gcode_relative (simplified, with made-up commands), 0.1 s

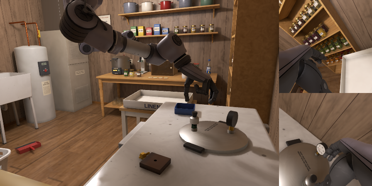R 317 -488 1007, 0 1 -100, 75 -66 -1, 67, tips 15 5 124, 24 87 126, 5 88 125, -11 40 66, -27 38 60. L 487 327 1105, 22 1 -98, -95 24 -21, 96, tips 15 12 123, 26 -105 124, 5 -106 125, -16 -106 122, -40 -102 103. Base. Camera -149 -1054 1210, 36 90 -24, 92 -38 -3

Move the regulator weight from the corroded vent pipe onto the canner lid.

T1 G91 G1 X-2.0 Y3.0 Z-6.3 A-0.6 B-0.1 C-5.2 S47.8
T1 M100 (thumb) 0.0 3.1 0.1
T1 M100 (index) -0.3 -3.2 0.1
T1 M100 (middle) 0.0 -3.8 0.0
